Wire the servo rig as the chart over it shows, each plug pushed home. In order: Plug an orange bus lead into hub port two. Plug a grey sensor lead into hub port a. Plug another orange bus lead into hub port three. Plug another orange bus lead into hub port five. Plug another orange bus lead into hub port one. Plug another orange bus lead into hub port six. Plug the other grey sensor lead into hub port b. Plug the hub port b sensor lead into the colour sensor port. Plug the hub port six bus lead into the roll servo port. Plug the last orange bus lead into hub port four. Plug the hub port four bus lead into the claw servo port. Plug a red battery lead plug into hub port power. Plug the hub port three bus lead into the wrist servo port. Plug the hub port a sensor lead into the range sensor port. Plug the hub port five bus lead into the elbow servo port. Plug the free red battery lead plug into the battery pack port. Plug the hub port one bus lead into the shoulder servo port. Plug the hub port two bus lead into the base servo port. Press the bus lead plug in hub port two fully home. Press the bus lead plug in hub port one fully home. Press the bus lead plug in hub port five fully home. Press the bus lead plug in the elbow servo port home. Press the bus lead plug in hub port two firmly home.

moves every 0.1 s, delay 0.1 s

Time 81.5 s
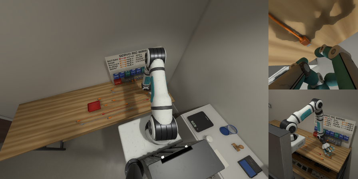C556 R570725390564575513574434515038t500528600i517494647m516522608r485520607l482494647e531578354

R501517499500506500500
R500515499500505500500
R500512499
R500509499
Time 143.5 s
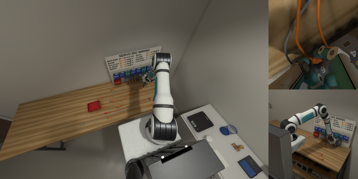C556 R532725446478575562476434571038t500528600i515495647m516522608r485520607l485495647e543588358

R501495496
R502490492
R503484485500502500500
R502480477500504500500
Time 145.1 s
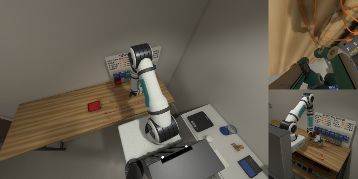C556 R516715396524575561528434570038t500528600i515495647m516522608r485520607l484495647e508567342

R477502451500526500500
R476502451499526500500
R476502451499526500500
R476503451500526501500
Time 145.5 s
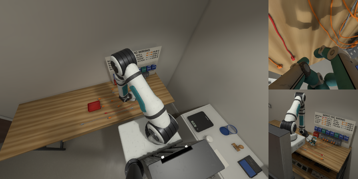C555 R507716375545575548552434554038t500528600i515495647m516522608r485520607l484495647e490568332

R476505451500526501500
R480508458499523500500
R484510468499517500500
R491510481500511501500
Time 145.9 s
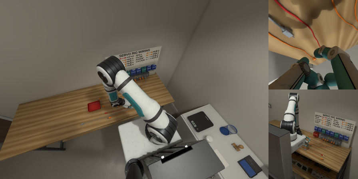C555 R498718354559575529567434533038t500528600i515495647m516522608r485520607l484495647e478571323

R496510492500506501500
R500506498
hold
hold
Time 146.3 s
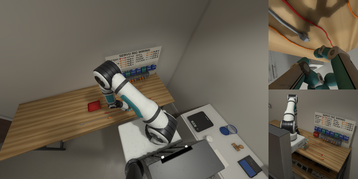C555 R495722349562575523570434526038t500528600i515495647m516522608r485520607l484495647e475575321

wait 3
R501500500
hold
hold
R501502500
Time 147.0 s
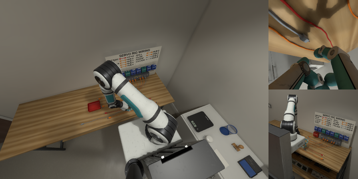C555 R495722349562575523571434526038t500528600i515495647m516522608r485520607l484495647e474575322

R501506500
R501511500
R501514500500501500500
R501516500
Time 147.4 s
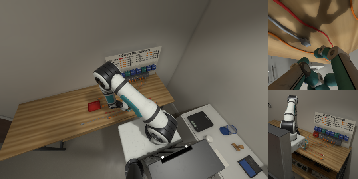C555 R495726349562575523571434526038t500528600i515495647m516522608r485520607l484495647e473578323

R501516500
R501513500500500501500
R501510499
R501506499
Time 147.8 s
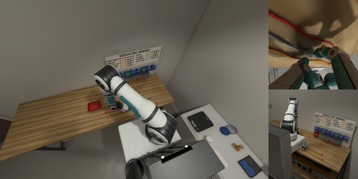C555 R495732349562575522571434525038t500528600i515495647m516522608r485520607l484495647e471584324

R501504499
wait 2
Rl500499499
Rl500498499
Ri499500500l506501500
Ri494501500l510503495
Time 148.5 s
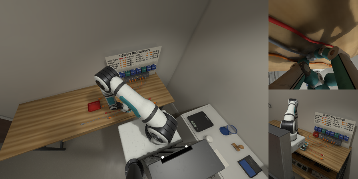C555 R495734349562576522571435525038t500528600i515495647m516522608r485520607l485495646e471586325

Ri488503494l511504494
Rl510503493
R502500500l508501495
Ri491501495
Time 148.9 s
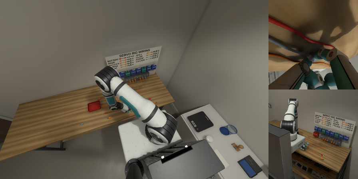C555 R495734349562576522571435525038t500528600i513497646m516522608r485520607l489498644e471586325

hold
hold
R501499499l508500496
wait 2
R502496500
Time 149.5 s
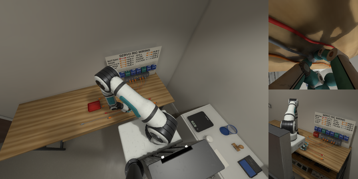C555 R495734349562576522571435525038t500528600i513497646m516522608r485520607l489498644e471586325

R504493500
R510487502
R518483504
R530482508500498500500
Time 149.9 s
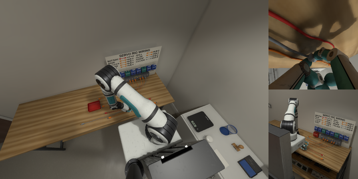C555 R497731350562576522571435525038t500528600i513497646m516522608r485520607l489498645e473583325

R542484511500497500500
R552487515500496500500
R559491518500494500500
R562494520501492499500
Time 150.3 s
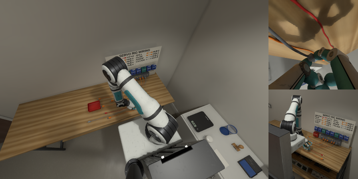C555 R513725355560576524571435528038t500528600i513497646m516522608r485520607l489498645e483576332

R563495520501491499500
R561495520501488500500
R560494521501486500500
R557494522501483500500
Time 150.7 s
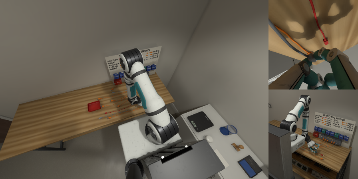C556 R539723363557576532566435537038t500528600i513497646m516522608r485520607l489498645e503573344

R554494523501481499500
R549494527501478499500
R544494533501475500500
R535494539501472500500
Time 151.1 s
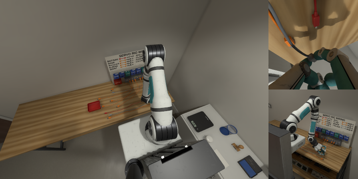C556 R561720374546576546553435554038t500528600i513497646m516522608r485520607l489498645e531571351

R525493544501469500500
R513494549500468500500
R504494554500468500500
R493495557501469500500
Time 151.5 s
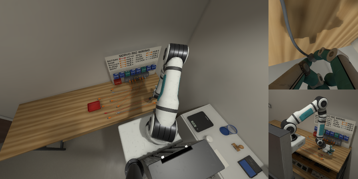C555 R570718393523576561526435571038t500528600i513497646m516522608r485520607l489498645e555569348

R485496559501471500500
R478499560500474500500
R473501560500477501500
R472504556501481501500
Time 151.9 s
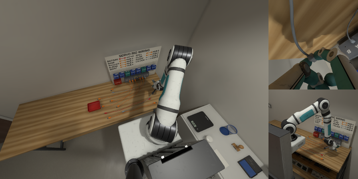C556 R565717418496576565495435576038t500528600i513497646m516522608r485520607l489498645e559572348

R473507552501485500500
R475511545500489500500
R480514537500492501500
R486515527
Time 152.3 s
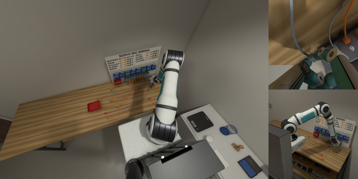C556 R554721440481576562478435573038t500528600i513497646m516522608r485520607l489498645e555583355

R491514519
R494510511501500500500
R497505506
R499501503
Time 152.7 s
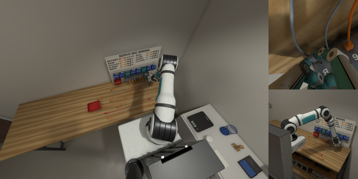C556 R549727449479576562476435572038t500528600i513497646m516522608r485520607l489498645e553592358

hold
hold
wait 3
R499499498
hold
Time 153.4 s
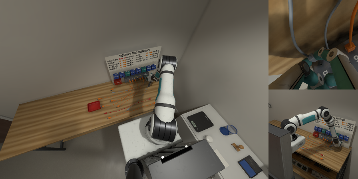C556 R549728450479575562476434571038t500528600i513497646m516522608r485520607l489498645e553593359

hold
R500498499500499500500
R501496500
R501494501500498500500
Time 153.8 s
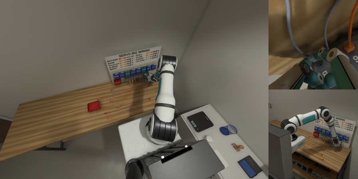C556 R549728450478575562475434571038t500528600i513497646m516522608r485520607l489498645e553593359

R500493502500497500500
R500494503501497500500
R499495505
R498497505
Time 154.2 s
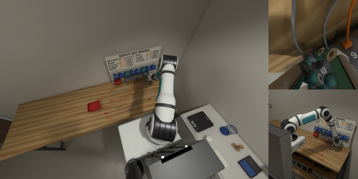C556 R549726451476575561473434570038t500528600i513497646m516522608r485520607l489498645e553592358

R498498504501500501500
R499499502
hold
R499499501
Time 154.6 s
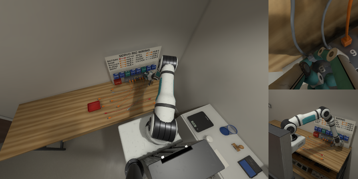C556 R548725453475574562473433569038t500528600i513497646m516522608r485520607l489497645e553593359

hold
hold
R500498500
hold
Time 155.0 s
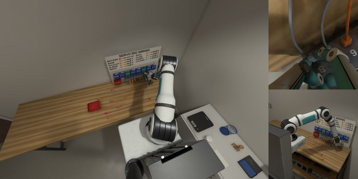C556 R548725453475574562473433569038t500528600i513497646m516522608r485520607l489497645e553593359

R499498501502500500500
R499498503
R499497504502500501500
R499497504503500501500
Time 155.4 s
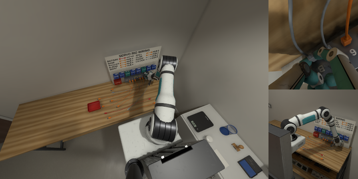C556 R548725454475574563473432569038t500528600i513496646m516522608r485520607l490496645e553594359

R499498502
hold
hold
Ri506498500l494498500
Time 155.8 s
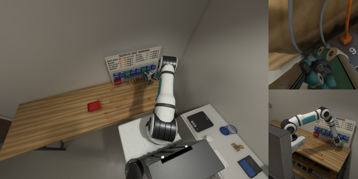C556 R548725454475572565474431567038t500528600i513496646m516522608r485520607l490496645e553594359

hold
Ri506498500
Ri507499501l494499500
Ri507499502l498500500
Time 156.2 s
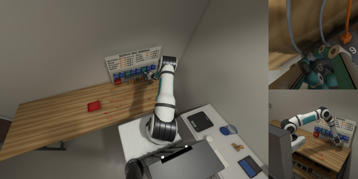C556 R548724455475572565474430567038t500528600i516494645m516522608r485520607l485494644e553594359

Ri507500503
Ri504501503l501500500
Ri501502502
Ri498502501
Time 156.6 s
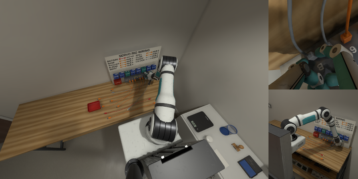C556 R548724455475572565474430567038t500528600i518494646m516522608r485520607l483494644e553594359

R499499500i497502501
Ri497502500
R500499500500500500500i499501499
R500499499i501500498
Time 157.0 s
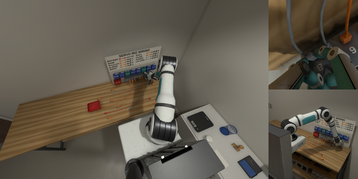C556 R548724455474572565474430567038t500528600i515495647m516522608r485520607l483494644e553594359

Ri506498500
Ri506498500
Ri507497501
R500499496499501500500
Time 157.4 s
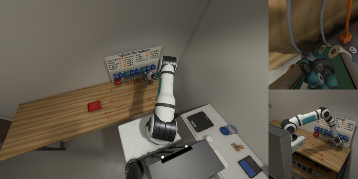C556 R548724455474572565474431567038t500528600i517494645m516522608r485520607l483494644e553594359

R501500493498501499500i505498503
R501501490498502499500i501500502
R502501489498503499500i495501500
R502501489498502499500i495501500
